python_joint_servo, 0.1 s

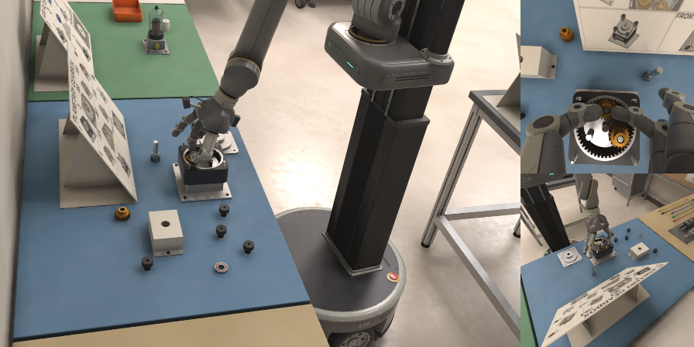R joints -20 45 -5 119 42 -10 76, 606 103 98, 41 -5 -91, -12 -99 -1, 13, tips 0 -20 159, 30 95 176, 0 16 160, -30 104 173. Torso joints 885. Base. Camera 1038 1364 1044, -37 -72 -59, -92 37 12
arm.servo_j([-0.347, 0.785, -0.096, 2.081, 0.731, -0.177, 1.332])
arm.gripper.move(0.013)
arm.move_thumb(0.000, -0.020, 0.159)
arm.move_index(0.030, 0.095, 0.176)
arm.move_middle(0.000, 0.016, 0.160)
arm.move_ring(-0.030, 0.104, 0.173)
torso.move(0.885)
base.move(0.000, 0.000, 0.000)

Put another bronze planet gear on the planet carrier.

arm.servo_j([-0.346, 0.788, -0.094, 2.081, 0.731, -0.180, 1.333])
arm.gripper.move(0.000)
arm.move_thumb(0.000, -0.019, 0.158)
arm.move_index(0.030, 0.096, 0.176)
arm.move_middle(0.000, 0.014, 0.159)
arm.move_ring(-0.030, 0.105, 0.172)
